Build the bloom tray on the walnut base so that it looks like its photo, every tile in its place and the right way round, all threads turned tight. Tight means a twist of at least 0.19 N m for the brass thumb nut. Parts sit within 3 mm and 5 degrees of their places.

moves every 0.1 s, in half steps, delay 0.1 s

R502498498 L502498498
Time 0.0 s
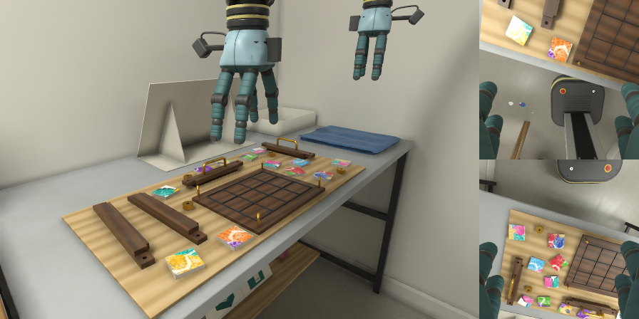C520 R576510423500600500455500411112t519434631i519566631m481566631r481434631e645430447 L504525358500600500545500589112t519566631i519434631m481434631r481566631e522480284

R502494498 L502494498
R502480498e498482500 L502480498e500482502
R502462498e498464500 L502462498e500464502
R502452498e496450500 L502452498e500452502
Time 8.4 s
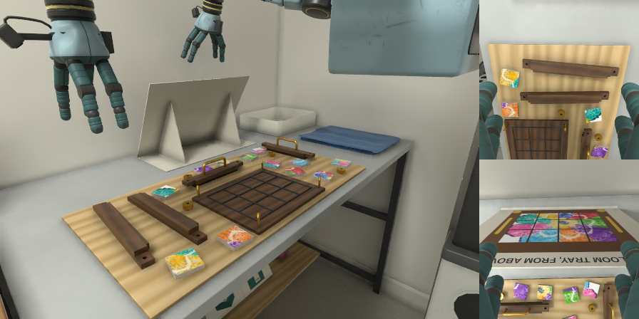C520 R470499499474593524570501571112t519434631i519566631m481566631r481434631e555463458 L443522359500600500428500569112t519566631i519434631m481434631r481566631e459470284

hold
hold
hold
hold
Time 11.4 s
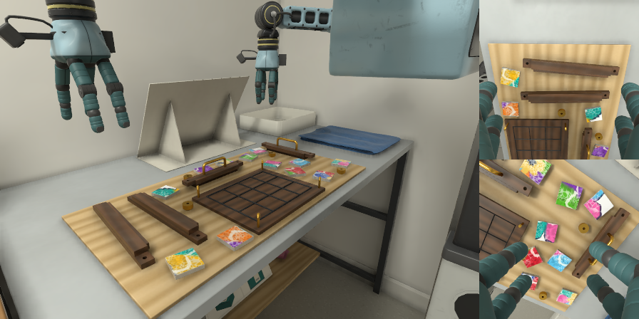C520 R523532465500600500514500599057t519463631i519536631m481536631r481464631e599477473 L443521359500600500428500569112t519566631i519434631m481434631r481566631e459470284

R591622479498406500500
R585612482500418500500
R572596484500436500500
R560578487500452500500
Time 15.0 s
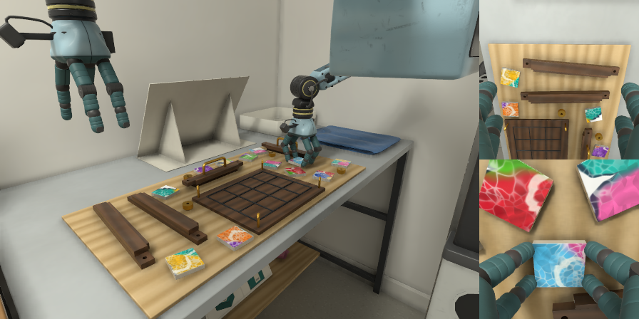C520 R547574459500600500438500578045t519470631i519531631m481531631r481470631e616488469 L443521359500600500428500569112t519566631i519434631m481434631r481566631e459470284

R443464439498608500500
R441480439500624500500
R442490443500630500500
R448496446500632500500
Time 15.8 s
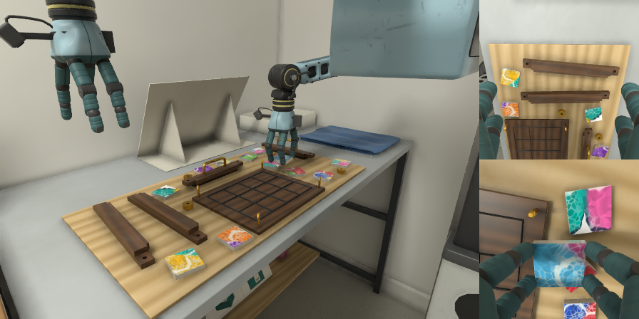C520 R529568442501600500562500578044t519470631i519531631m481531631r481470631e600498467 L443521359500600500428500569112t519566631i519434631m481434631r481566631e459470284

R450496448500632500500
R450496448500632500500
R448496446502632500500
R446498443502628500500
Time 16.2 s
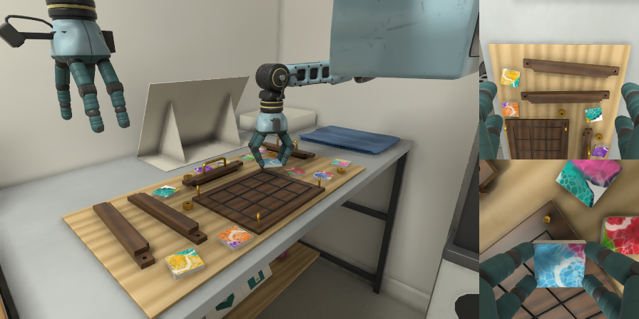C520 R520568433500600499600500509044t519470631i519531631m481531631r481470631e591506462 L443521359500600500428500569112t519566631i519434631m481434631r481566631e459470284

R446502443500614500500
R450510446500594500500
R464520462500562502500
R480526478502534502500
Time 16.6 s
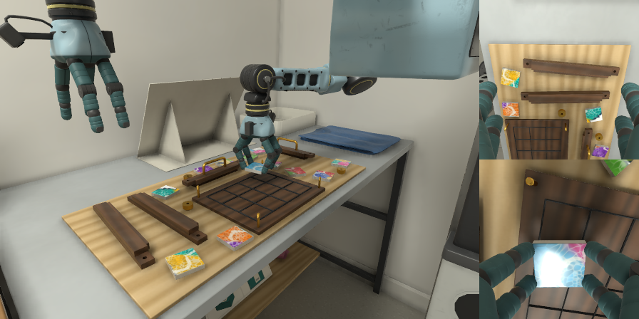C520 R511568423501600499582499442044t519470631i519531631m481531631r481470631e581513454 L443521359500600500428500569112t519566631i519434631m481434631r481566631e459470284

R493520491
hold
hold
hold
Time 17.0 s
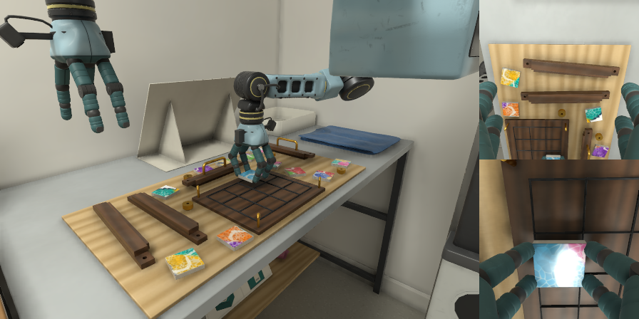C520 R508572420500600500572500431044t519470631i519531631m481531631r481470631e578516450 L443521359500600500428500569112t519566631i519434631m481434631r481566631e459470284

hold
hold
R504500500
hold
hold
R504498500
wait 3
R502504502t500511497i500482495m500482495r500516496
R502510502500498500500t500510498i500483496m500484496r500515497
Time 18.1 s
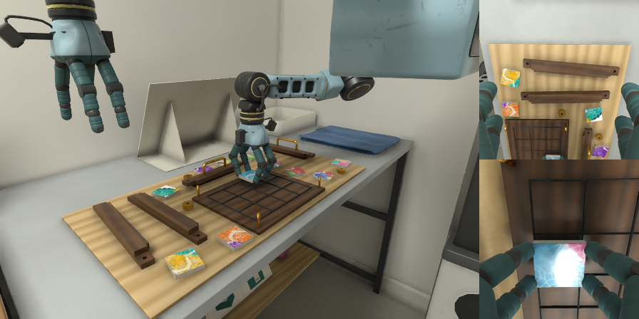C520 R508572420500600500572500431044t519470631i519531631m481531631r481470631e579516451 L443521359500600500428500569112t519566631i519434631m481434631r481566631e459470284

R502516502t500509498i500484496r500514497
R502516500i500485497m500485497
R502514500t500508499m500486497r500513498
R504512500t500506499i500489498m500490498r500510498
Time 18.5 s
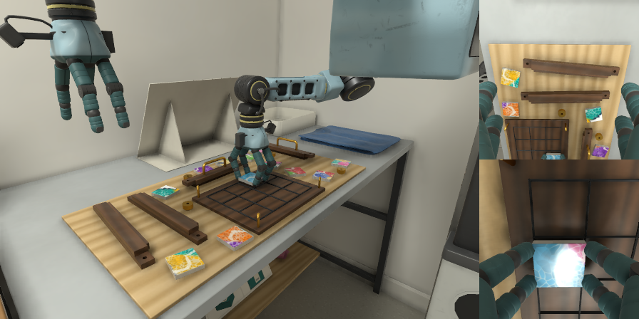C520 R508575421500600500573500432045t519470630i519531631m481531631r481470631e579516450 L443521359500600500428500569112t519566631i519434631m481434631r481566631e459470284

Rt500502500i500496500m500496500r500503500
Rt500499500i500501500m500501500r500499500
Rt500497500i500503500m500503500r500497500
R502500500t500495500i500505500m500505500r500495500
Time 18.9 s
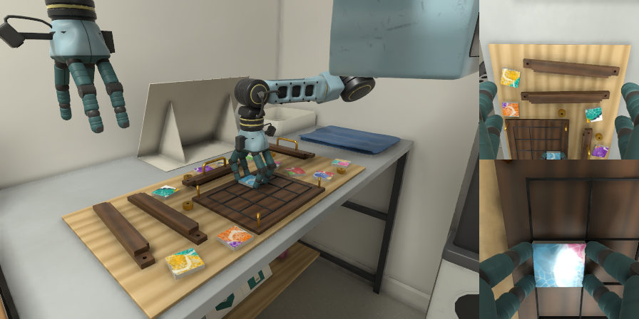C520 R508576421500600500573500432048t519468631i519532631m481532631r481468631e579516450 L443521359500600500428500569112t519566631i519434631m481434631r481566631e459470284

Rt500495500i500505500m500506500r500495500
Rm500506500
Ri500504500m500505500r500498500
hold
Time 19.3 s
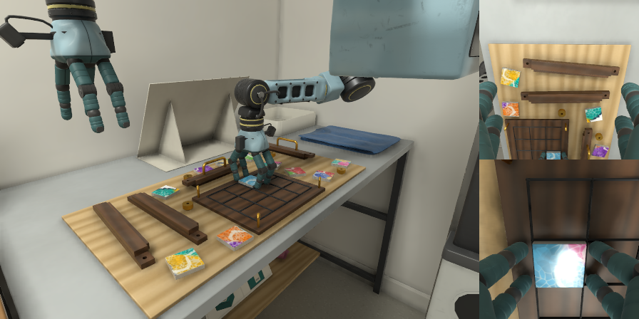C520 R508576421500600500573500432056t519463631i519536631m481536631r481464631e579516450 L443521359500600500428500569112t519566631i519434631m481434631r481566631e459470284

Rm500500499
R504496500i500500499m500499500
R506482503i500499500
R509466505500494500500
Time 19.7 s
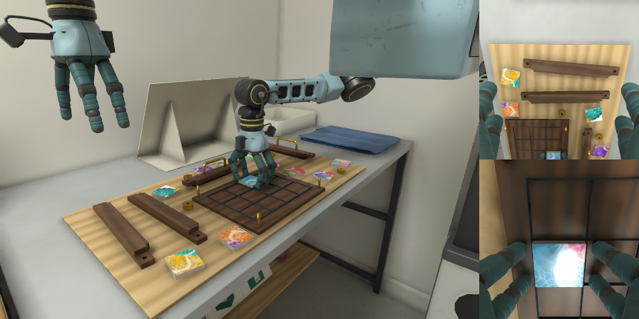C520 R508576421500600500573500432059t519463631i519538631m481538631r481463631e579516450 L443521359500600500428500569112t519566631i519434631m481434631r481566631e459470284

R526458515500466500500
R543462525500432500500
R557474533498400500500
R560486535498382500500
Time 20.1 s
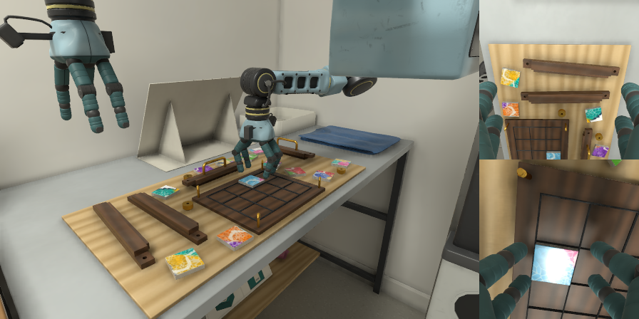C520 R514569424499600500591501459058t519463631i519537631m481537631r481463631e584512456 L443521359500600500428500569112t519566631i519434631m481434631r481566631e459470284

R560494535500372498500
R557496533500368500500t500501500i500499500m500499500r500501500
R553496532500368500500t500504500i500493499m500493499r500507499
R553498530500368498500t500501500i500499500m500499500r500501500
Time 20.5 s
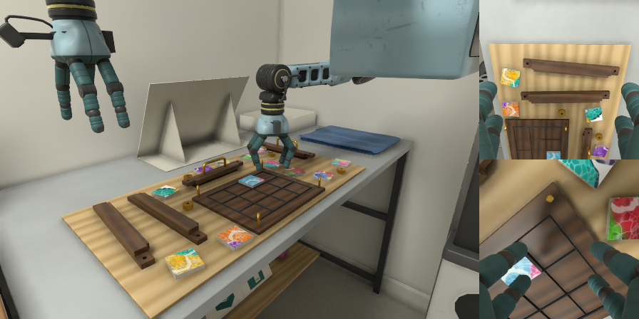C520 R522568430499600500597501526057t519463631i519537631m481537631r481463631e590506462 L443521359500600500428500569112t519566631i519434631m481434631r481566631e459470284

R553498530500370498500m500499500
R553498530500370498500r500498500
R553496532498378500500i500501500m500501500r500499500
R551498530498386500500
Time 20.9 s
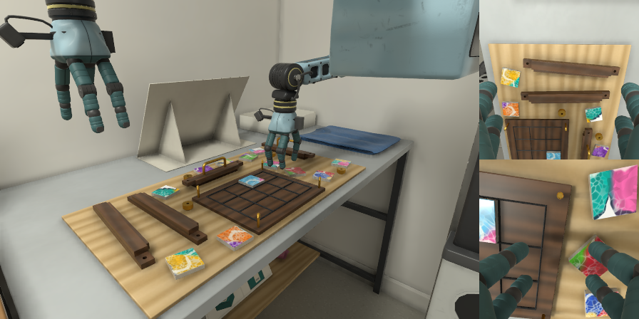C520 R531568435500600500549500587055t519464631i519535631m481535631r481464631e598499467 L443521359500600500428500569112t519566631i519434631m481434631r481566631e459470284

R547498528498404500500
R543498525500420500500
R538498521500442500500
R530498518500460500500
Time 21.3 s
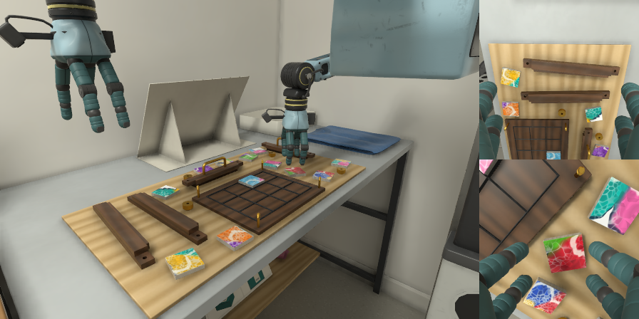C520 R540567440500600500491500600055t519464631i519536631m481535631r481464631e608492469 L443521359500600500428500569112t519566631i519434631m481434631r481566631e459470284

R519498510500478500500
hold
hold
hold
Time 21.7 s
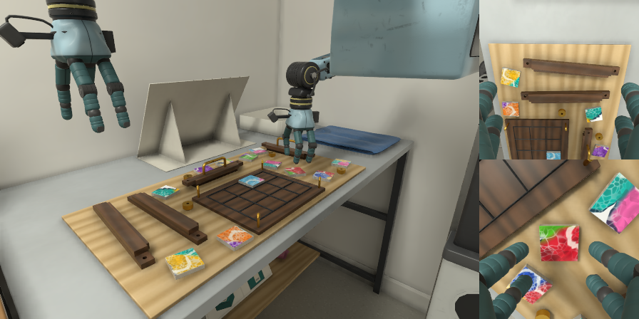C520 R542567442500600499481500598055t519464631i519536631m481535631r481464631e610490470 L443521359500600500428500569112t519566631i519434631m481434631r481566631e459470284

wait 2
R500514500
R500528500
R500542502
R500546502
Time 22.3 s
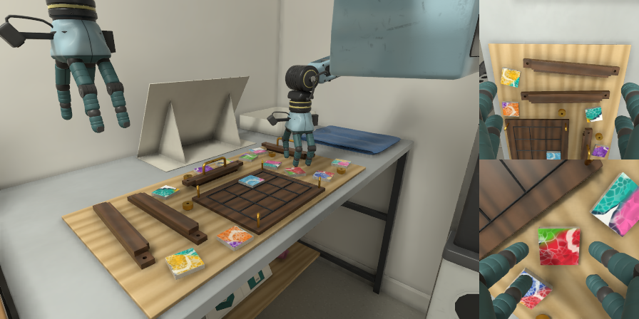C520 R541570442500600499481501598055t519464631i519536631m481535631r481464631e610491469 L443521359500600500428500569112t519566631i519434631m481434631r481566631e459470284

R500544500502500500500
R502536498t500505500i500495500m500495500r500505500
R502522498
R502512500500500500500t500505500i500495500m500495500r500505500
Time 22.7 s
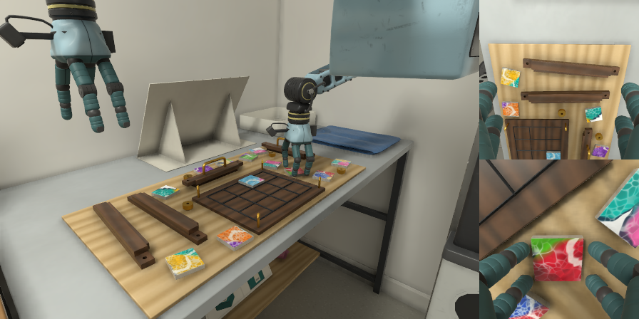C520 R541578442500600500481500598049t519467631i519533631m481533631r481467631e608495468 L443521359500600500428500569112t519566631i519434631m481434631r481566631e459470284

Rt500500501i500499500m500499500r500501500
Rt500505500i500492499m500492499r500508499
Rt500510498i500484497m500485497r500515497
Rt500514497i500479495m500479495r500521495
hold
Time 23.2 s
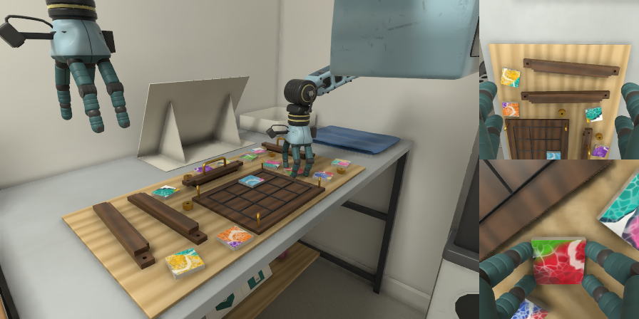C520 R541578442500600500481500598045t519470631i519531631m481530631r481469631e608495468 L443521359500600500428500569112t519566631i519434631m481434631r481566631e459470284

R502498498t500512497
R500482496
R497462492500502500500e495484505
R482448464500510500500e477490505
R466450432500524500500
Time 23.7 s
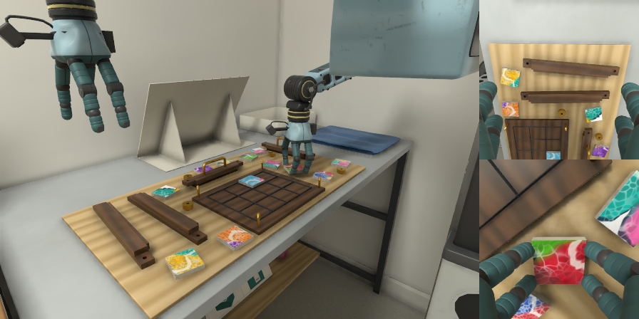C520 R540573440500600500483500599045t519470630i519531631m481530631r481470631e607493469 L443521359500600500428500569112t519566631i519434631m481434631r481566631e459470284

R447464401500538500500
R439478384500552500500
R434490377500562500500
R434492373500566500500
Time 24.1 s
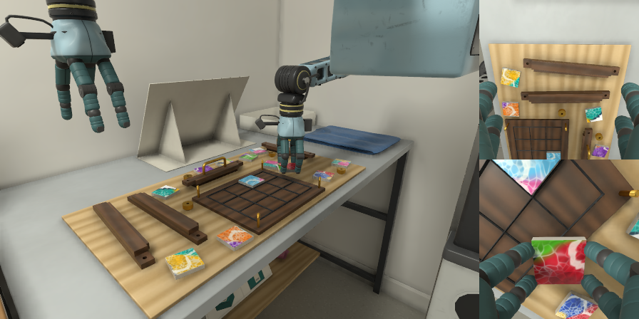C520 R532569425500600500506500600045t519470630i519531631m481530631r481470631e596498467 L443521359500600500428500569112t519566631i519434631m481434631r481566631e459470284

R434494373500568502500
R434492373500568502500
R436494376500566502500
R440496380500558502500
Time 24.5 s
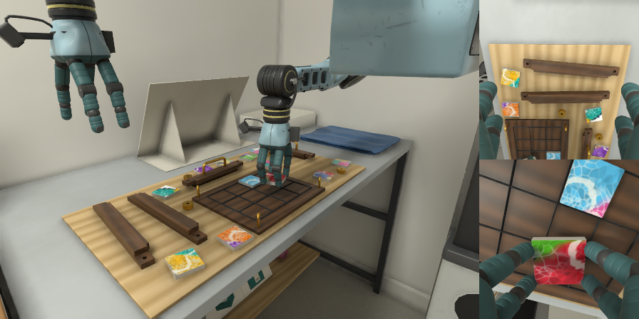C520 R518568400501600500549499587044t519470630i519531631m481530631r481470631e573510453 L443521359500600500428500569112t519566631i519434631m481434631r481566631e459470284

R446502395500546502500
R456508414500534502500
R472520444
R487526472
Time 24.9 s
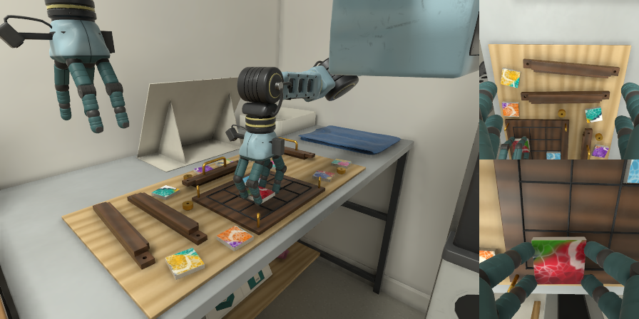C520 R510569384501600500568499573044t519470630i519531631m481530631r481470631e562515439 L443521359500600500428500569112t519566631i519434631m481434631r481566631e459470284

R499520492500502502500
R502510498
hold
hold
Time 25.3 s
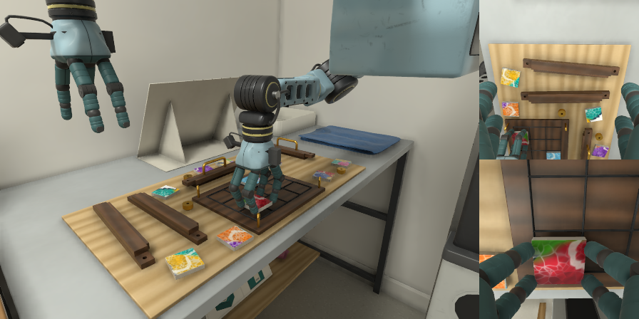C520 R509572382501600500569499572044t519470630i519531631m481530631r481470631e562515438 L443521359500600500428500569112t519566631i519434631m481434631r481566631e459470284

R502500500500500502500
hold
hold
R504504500t500511498i500481496m500482496r500518496
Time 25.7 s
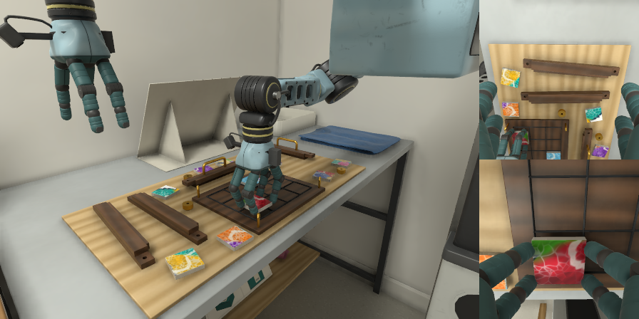C520 R509572382500600500569500572044t519470630i519531631m481530631r481470631e562515438 L443521359500600500428500569112t519566631i519434631m481434631r481566631e459470284

R504510500t500510498i500483496m500483496r500517496
R504514500t500509498i500484496m500484496r500515496
R502516500i500485497m500485497r500515497
R502514500t500508499i500486497m500486497r500514497
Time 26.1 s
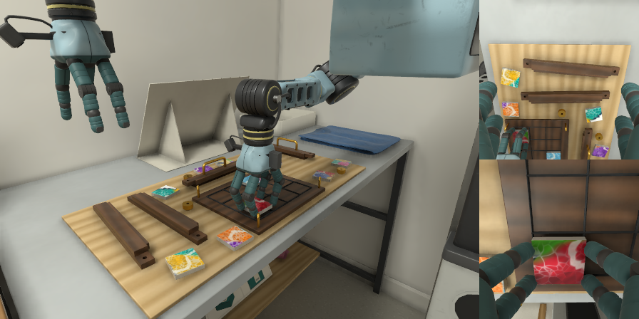C520 R509574382500600500569500572045t519470630i519531631m481530631r481470631e562516438 L443521359500600500428500569112t519566631i519434631m481434631r481566631e459470284

R502512500t500506499i500489498m500489498r500510498
Rt500502500i500496500m500496500r500504500
Rt500499500i500501500m500501500r500499500
Rt500497500i500503500m500503500r500497500
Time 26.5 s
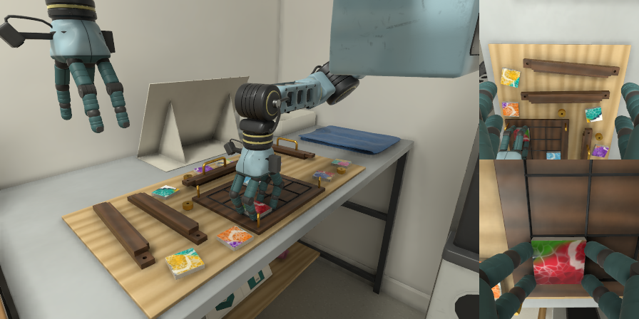C520 R509575383500600500569500572046t519469631i519531631m481531631r481469631e563516437 L443521359500600500428500569112t519566631i519434631m481434631r481566631e459470284

Rt500495500i500505500m500505500r500495500
Rt500495500i500505500m500506500r500495500
Rm500506500
Ri500502500m500505500r500498500
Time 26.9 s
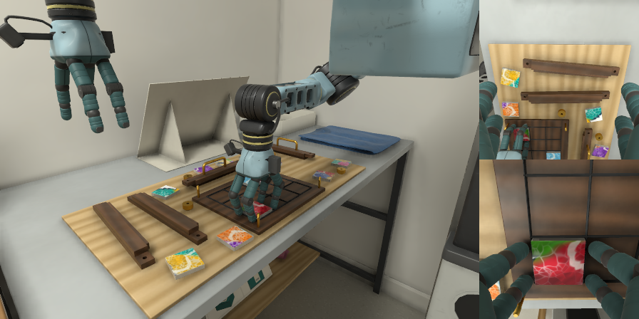C520 R509576383500600500569500572057t519463631i519536631m481536631r481463631e563516437 L443521359500600500428500569112t519566631i519434631m481434631r481566631e459470284

Rm500504500
hold
R504496500
R504480504
R504462515500502500500
R506452551500518500500m500499500
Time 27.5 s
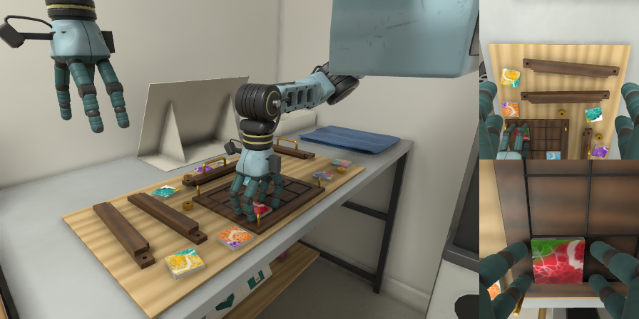C520 R509574383500600500569500572058t519463631i519537631m481539631r481463631e563516438 L443521359500600500428500569112t519566631i519434631m481434631r481566631e459470284

R507452591500538500500t500501500i500499500m500499500r500501500
R511462630500562500500t500504500i500494500m500494500r500506500e563490564
R512472654500580498500t500502500i500499500m500497500r500501500
R513478667500596498500t500504500i500495500m500494500r500505500
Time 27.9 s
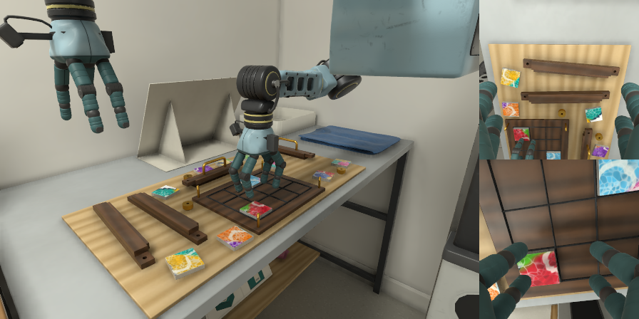C520 R510567396499600500581501558056t519464631i519536631m481538631r481464631e568514446 L443521359500600500428500569112t519566631i519434631m481434631r481566631e459470284

R514480669500606498500t500499500i500502500m500499500r500499500
R514478669502612500500
R514478671502616500500i500502500m500501500
R512478671502616498500m500501500
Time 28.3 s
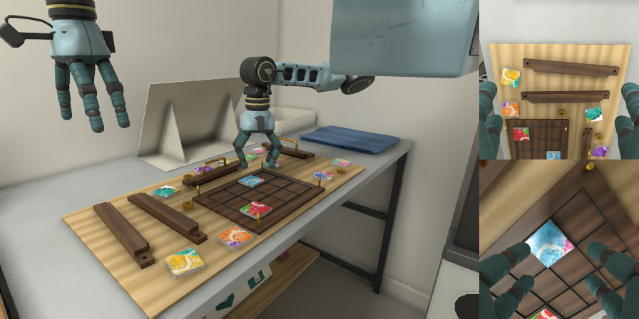C520 R512563428500600499600500493054t519465631i519535631m481534631r481466631e585511457 L443521359500600500428500569112t519566631i519434631m481434631r481566631e459470284

R512480669502612498500
R513480661502600500500
R512482650502588500500
R513482632502568500500
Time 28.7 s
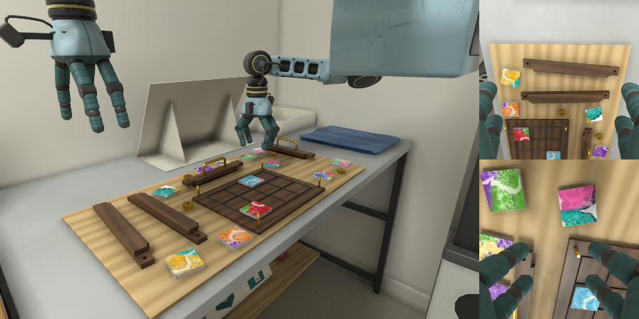C520 R513560454500600499579499439054t519465631i519535631m481535631r481465631e589508460 L443521359500600500428500569112t519566631i519434631m481434631r481566631e459470284

R509486608502550500500
R507488579502532500500
R506492555502520500500
R504496531502512500500
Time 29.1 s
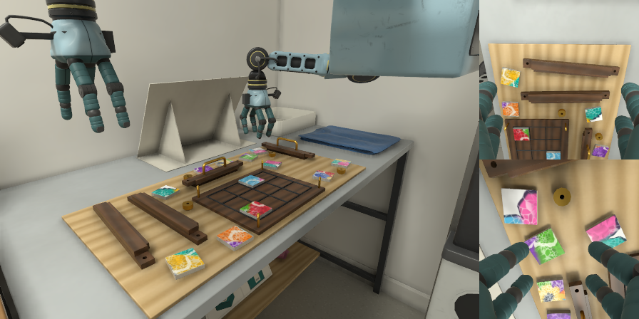C520 R514557475500600499552499415054t519465631i519535631m481535631r481465631e590504463 L443521359500600500428500569112t519566631i519434631m481434631r481566631e459470284

hold
hold
hold
hold
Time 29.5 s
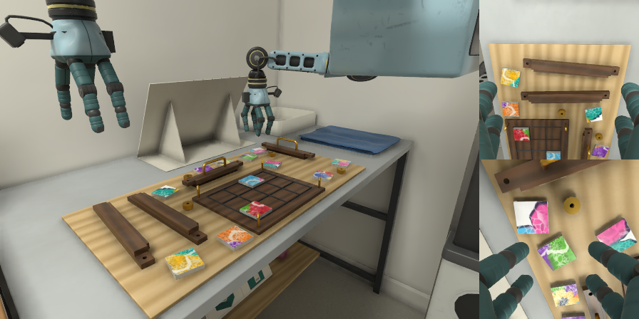C520 R515557478500600500549500413054t519465631i519535631m481535631r481465631e590504463 L443521359500600500428500569112t519566631i519434631m481434631r481566631e459470284

L502516500
L502538500
L502570500
L502592500
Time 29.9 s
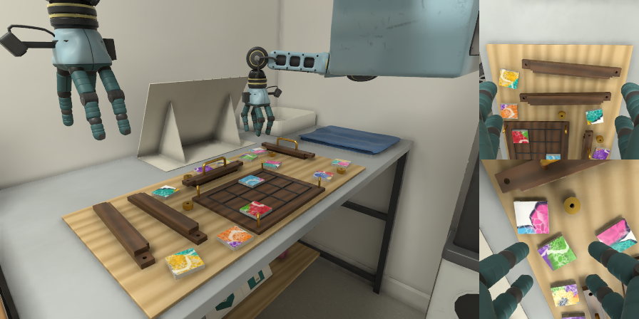C520 R515557478500600500549500413054t519465631i519535631m481535631r481465631e590504463 L443527359500600500428500569112t519566631i519434631m481434631r481566631e459471284

L502610498
L502614498
L502604498
L502588500
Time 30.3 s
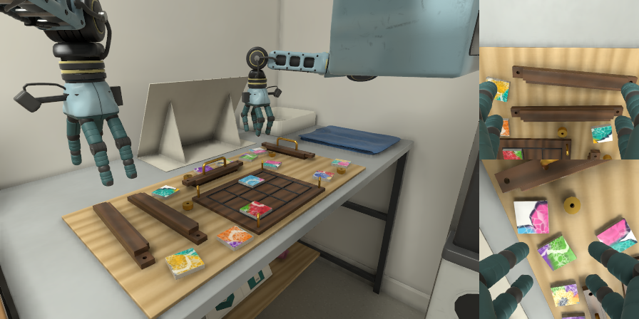C520 R514557478500600500549500413054t519465631i519535631m481535631r481465631e590504463 L443547359501600500428501569112t519566631i519434631m481434631r481566631e459476286

L502564500e494512513
L502544500
L502524498
hold
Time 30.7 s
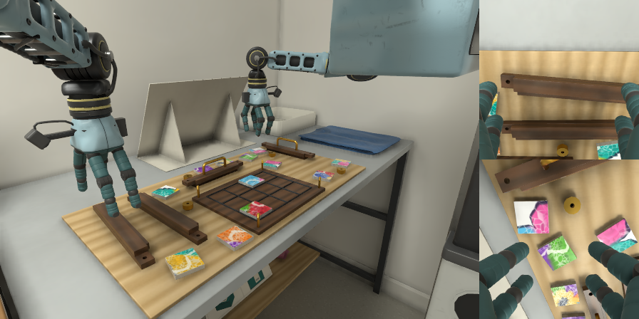C520 R515557478500600500549500413054t519465631i519535631m481535631r481465631e590504463 L443556359501600500428500569112t519566631i519434631m481434631r481566631e458477288

R502498498
hold
hold
R502498500e496508498 L502496500
Re496512498
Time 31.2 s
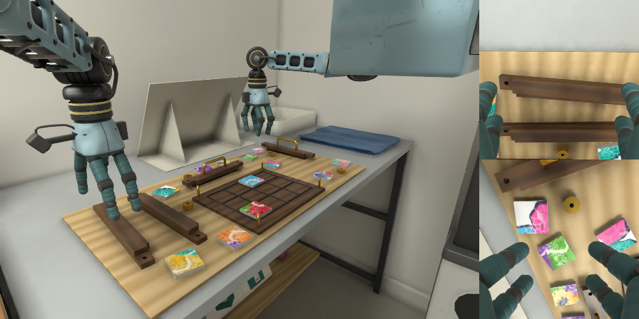C520 R515557478500600500549500413054t519465631i519535631m481535631r481465631e590504463 L443556359500600500428500569112t519566631i519434631m481434631r481566631e458477288

Re496518500 L502498500e500512498
Re496518504 Le500516498
R502500498
hold
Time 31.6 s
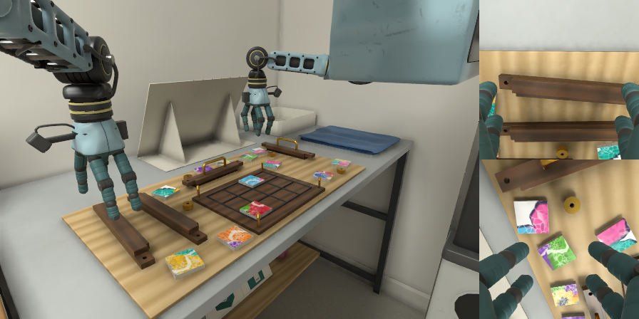C520 R514557478500600500549500413054t519465631i519535631m481535631r481465631e590506463 L443556359500600500428500569112t519566631i519434631m481434631r481566631e458479287

hold
hold
R506512517 L510502517500496502500t500492500i500508500m500508500r500492500
R508526535500498500500 L517502540500488502500t500488500i500512500m500512500r500488500
R512540554 L530504574500476502500t500489500i500512500m500512500r500488500
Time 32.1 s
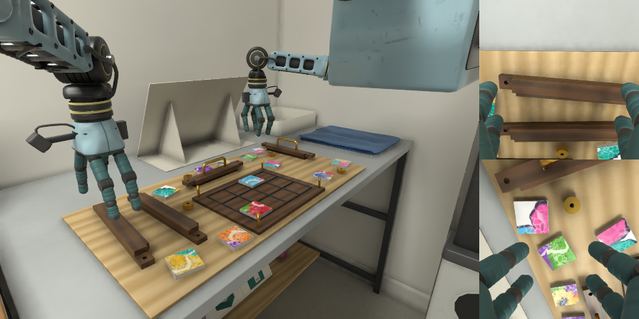C520 R515557478500600500549500413054t519465631i519535631m481535631r481465631e590507463 L443556360500600500427500569112t519564631i519436631m481436631r481564631e458480288

R511548562 L538504601500464500500t500489500i500511500m500511500r500489500
R512544556 L548506626500450500500t500489500i500511500m500511500r500489500
R509532543 L554506639502438500500t500489500i500511500m500511500r500489500
R507518523 L559506648502428500500t500489500i500511500m500511500r500489500
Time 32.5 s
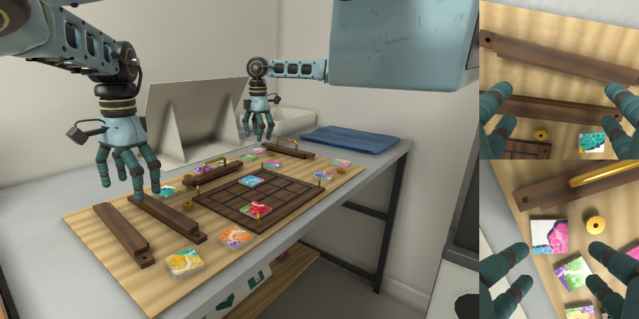C520 R516565489500600499550499413054t519464631i519535631m481535631r481465631e588507463 L450558379500600499413500549079t519547631i519452631m481452631r481548631e452487307

L561506650502422500500t500491500i500511500m500511500r500489500
L559506652502420502500t500497500i500504500m500504500r500496500
L559506652502418502500t500497500i500503500m500503500r500497500
L559506652504420502500t500497499i500503499m500503499r500497499
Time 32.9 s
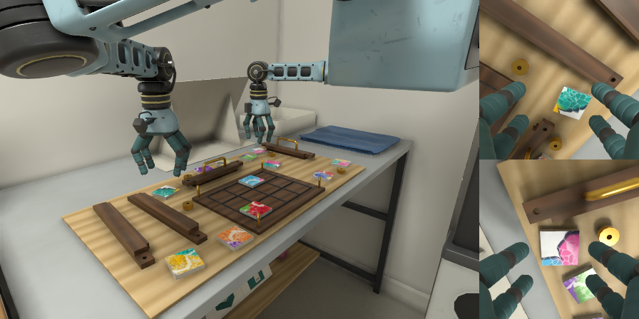C520 R517567491500600500550500413054t519464631i519535631m481535631r481465631e588507463 L459559405500600499400500505060t519538631i519462631m481462631r481538631e454494334

L559506648504424500500t500494499i500509499m500509499r500491499
L556506641504432500500t500498500i500503500m500503500r500497500
L551508631504442502500t500501500i500500501m500500501r500500501
R500498498 L541516610502458502500i500498500m500498500r500502500
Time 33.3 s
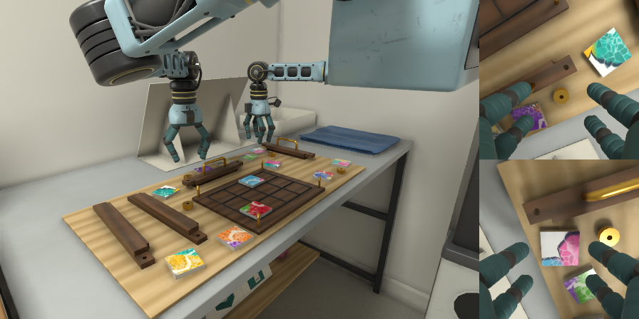C520 R517567491500600500550500413054t519464631i519535631m481535631r481465631e588507463 L469560431500600499408500461051t519534631i519467631m481467631r481533631e467496359

L532524584504470502500
L518530550
L507532523
L500522504
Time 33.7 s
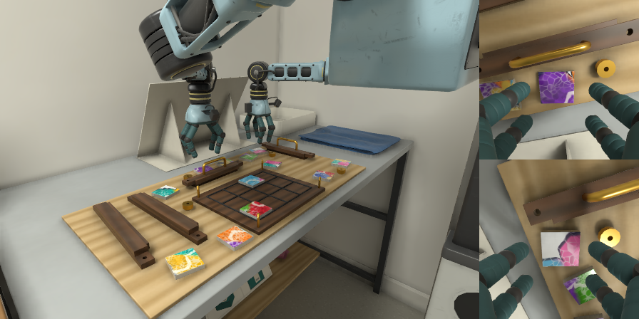C520 R517567492500600500550500413054t519464631i519535631m481535631r481465631e588507463 L474565446500600499416500446054t519535631i519465631m481465631r481535631e479496371

hold
L498502496
hold
L500500496500500500500
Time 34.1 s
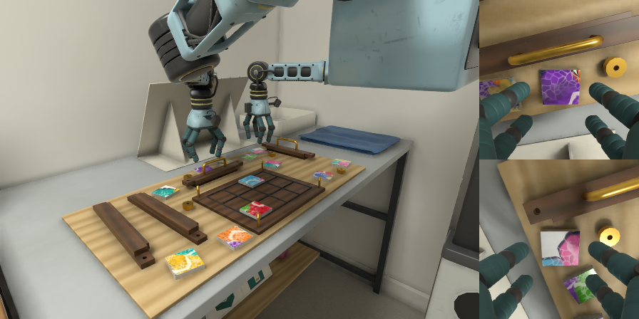C520 R517567491500600500550500413054t519464631i519535631m481535631r481465631e588507463 L474567446499600500416500446054t519535631i519465631m481465631r481535631e479497371

hold
L500498496
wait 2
R500498496
R499496494 L499498494
hold
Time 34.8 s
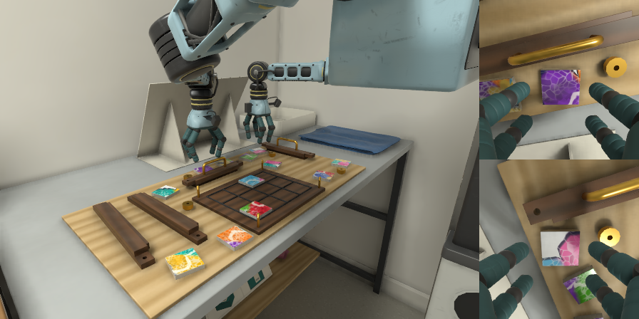C520 R517567491500600500550500413054t519464631i519535631m481535631r481465631e588507463 L474567446499600500416499446054t519535631i519465631m481465631r481535631e479496371

hold
hold
hold
L500510496500498500500t500502500i500498500m500498500r500502500
L500524496
